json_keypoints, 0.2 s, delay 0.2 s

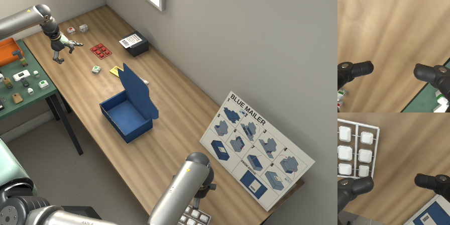R 559 -448 113, 11 8 -99, 81 57 14, 47, tips 0 -33 129, 23 102 129, 0 32 130, -23 103 129. L 612 553 115, 14 2 -99, -96 -24 -14, 47, tips 0 33 129, 23 -102 130, 0 -31 131, -23 -100 132. Base. Camera 182 -679 1200, 42 43 -80, 72 -70 0
{"right": {"points": [545.1, -457.9, 231.6, 531.3, -467.3, 108.1, 585.8, -429.1, 117.4], "thumb": [0.0, -33.0, 128.8], "index": [23.0, 102.5, 128.9], "middle": [0.0, 31.9, 130.3], "ring": [-23.0, 103.0, 128.7]}, "left": {"points": [594.8, 550.5, 233.7, 579.7, 545.4, 110.1, 643.7, 561.4, 119.6], "thumb": [0.0, 33.0, 128.7], "index": [23.0, -101.6, 130.2], "middle": [0.0, -31.3, 130.7], "ring": [-23.0, -99.7, 131.9]}, "base": [0.0, 0.0, 0.000]}

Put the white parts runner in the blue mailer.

{"right": {"points": [545.3, -457.7, 231.3, 531.2, -467.1, 107.8, 586.1, -428.8, 117.1], "thumb": [0.0, -33.3, 128.8], "index": [23.0, 103.4, 129.2], "middle": [0.0, 32.2, 130.4], "ring": [-23.0, 103.3, 129.2]}, "left": {"points": [596.0, 550.5, 233.8, 580.9, 545.7, 110.3, 644.7, 561.6, 119.8], "thumb": [0.0, 33.1, 128.6], "index": [23.0, -103.0, 129.6], "middle": [0.0, -31.0, 130.9], "ring": [-23.0, -103.2, 129.3]}, "base": [22.8, 109.8, -0.148]}
